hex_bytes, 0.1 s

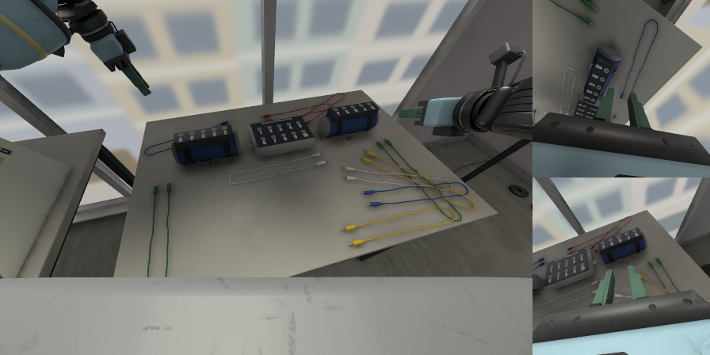R 353 257 378, -6 58 81, 100 0 8, 25. L -332 246 480, 18 98 11, -49 -1 87, 25. Base. Head 0 54. Camera 1303, 0 81 59, 100 0 0

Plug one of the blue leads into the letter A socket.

800800800800800800C6D800800800800800800C5689B723800800800
